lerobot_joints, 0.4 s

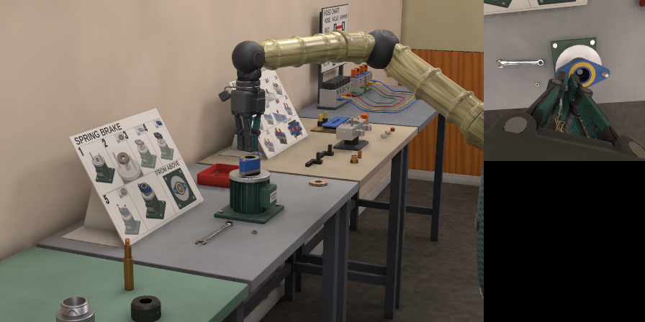R joints 124 32 68 88 -62 -89 -95, 788 -116 204, 1 0 -100, -56 -83 -1, 6. Torso joints 491. Camera 414 1890 680, 18 -95 -25, -98 -19 0
{"j1.pos": 124.3, "j2.pos": 31.9, "j3.pos": 68.2, "j4.pos": 88.5, "j5.pos": -61.7, "j6.pos": -88.7, "j7.pos": -95.3, "grip.pos": 5, "t1.pos": 490.9}

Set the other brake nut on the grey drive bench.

{"j1.pos": 129.1, "j2.pos": 40.0, "j3.pos": 66.6, "j4.pos": 99.7, "j5.pos": -60.9, "j6.pos": -88.6, "j7.pos": -84.8, "grip.pos": 0, "t1.pos": 489.7}
